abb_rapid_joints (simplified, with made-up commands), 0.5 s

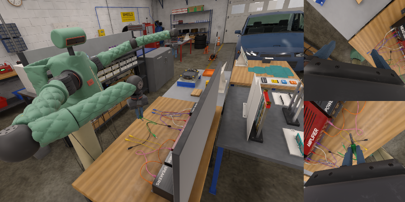R joints 95 73 -91 129 -86 92 -66, 581 -360 322, -1 0 -100, -85 -53 0, 13. L joints 109 58 -98 85 -81 99 -143, 838 492 470, -1 0 -100, 18 -98 0, 110. Torso joints 808. Base. Camera 755 -1054 814, -12 86 -49, 99 8 -10
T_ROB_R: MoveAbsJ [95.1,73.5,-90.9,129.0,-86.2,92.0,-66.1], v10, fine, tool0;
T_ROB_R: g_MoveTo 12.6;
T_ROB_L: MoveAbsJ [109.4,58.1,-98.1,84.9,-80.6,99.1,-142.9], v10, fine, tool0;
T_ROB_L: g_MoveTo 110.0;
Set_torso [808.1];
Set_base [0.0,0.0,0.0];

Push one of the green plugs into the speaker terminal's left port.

T_ROB_R: MoveAbsJ [86.4,80.3,-98.0,125.6,-97.5,81.0,-101.3], v400, fine, tool0;
T_ROB_R: g_MoveTo 0.0;
T_ROB_L: MoveAbsJ [109.3,58.0,-98.2,84.7,-80.6,99.0,-143.0], v10, fine, tool0;
Set_torso [809.0];
